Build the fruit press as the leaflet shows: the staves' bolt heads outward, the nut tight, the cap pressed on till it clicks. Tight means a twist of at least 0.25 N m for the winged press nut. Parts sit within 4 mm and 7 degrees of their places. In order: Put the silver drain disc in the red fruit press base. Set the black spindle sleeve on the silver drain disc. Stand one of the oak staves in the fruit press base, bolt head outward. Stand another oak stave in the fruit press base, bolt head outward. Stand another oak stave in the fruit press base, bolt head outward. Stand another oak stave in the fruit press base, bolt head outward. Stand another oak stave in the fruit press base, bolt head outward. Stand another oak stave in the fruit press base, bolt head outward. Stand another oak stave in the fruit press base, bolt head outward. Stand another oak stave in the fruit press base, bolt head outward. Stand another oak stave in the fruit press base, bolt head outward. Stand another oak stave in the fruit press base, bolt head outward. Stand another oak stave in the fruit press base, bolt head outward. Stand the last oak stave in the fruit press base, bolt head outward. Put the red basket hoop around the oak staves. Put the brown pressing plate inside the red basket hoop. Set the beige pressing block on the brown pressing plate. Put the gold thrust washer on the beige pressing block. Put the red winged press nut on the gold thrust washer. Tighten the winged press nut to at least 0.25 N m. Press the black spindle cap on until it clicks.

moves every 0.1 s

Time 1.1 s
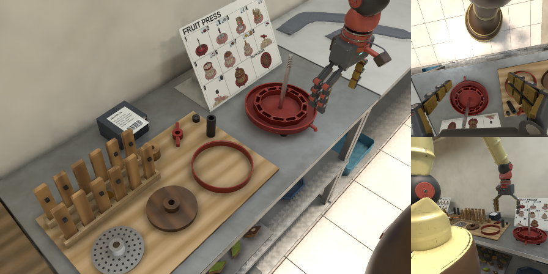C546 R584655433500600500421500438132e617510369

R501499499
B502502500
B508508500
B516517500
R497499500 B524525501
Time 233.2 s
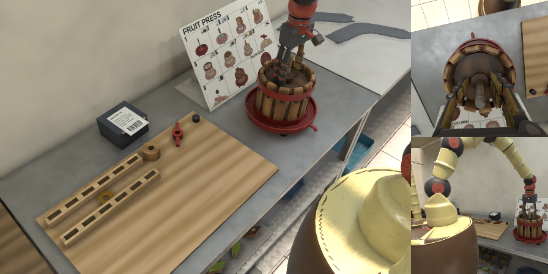C546 R565677488500600500420500440058e578536412

R500484499
R500472499
R500462498
R499453498
R498449498500500500518
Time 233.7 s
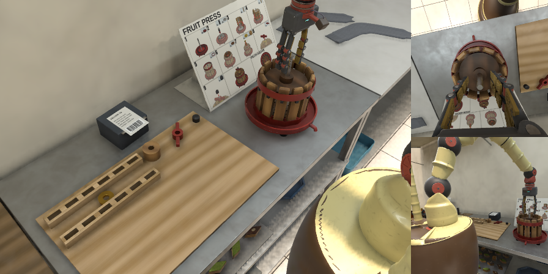C546 R565662487500600500420500440058e580529405

R494450497
R488457494499498500500
R474473487499495499500
R460490481500492499500
R448506475500488500500
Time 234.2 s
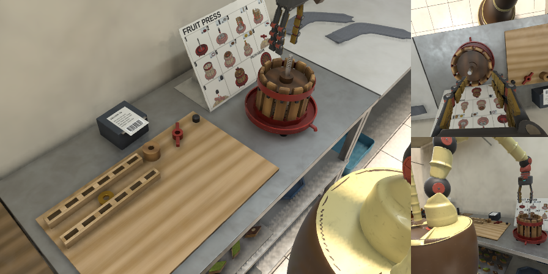C546 R555645483500600500424501435068e576521396

R443515471500484500500
R441519469499482500500
R441520469499482501500
R441520470500483501500
R441520470500483501500
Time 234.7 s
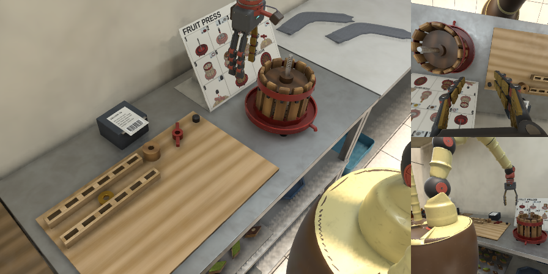C546 R524655468501600500447501415076e562523392

R441520470500482501500
R441521470500482501500
R442522470500483501500
R442522471500483502500
R443523472499482502500
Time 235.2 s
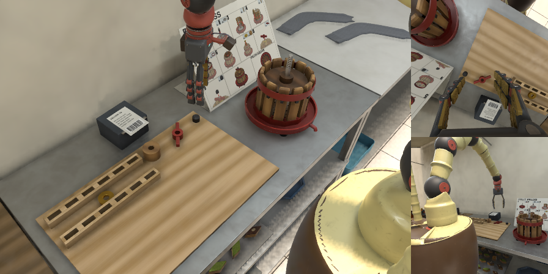C546 R493666452501600501476501403076e545530390

R443525472499482501500
R444527472500484501500
R447529473500486502500
R454531477500491502500
R464531482500495502500
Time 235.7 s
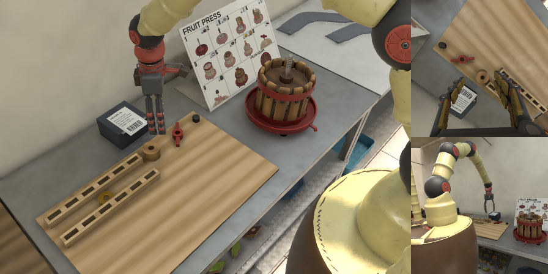C546 R464681438501600500502500400076e526544388

R479526489
R492519496
R499510500
hold
hold
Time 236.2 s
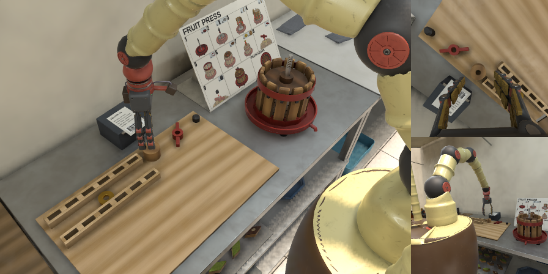C546 R458691435500600500504500400076e520551388

hold
hold
hold
R502498500
R503498501
R503498501
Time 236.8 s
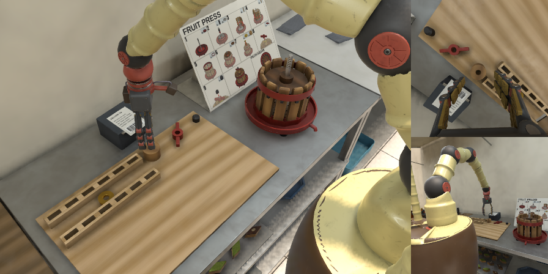C546 R458691436500600500504500400076e520551389

R503499501
hold
hold
hold
R502502500
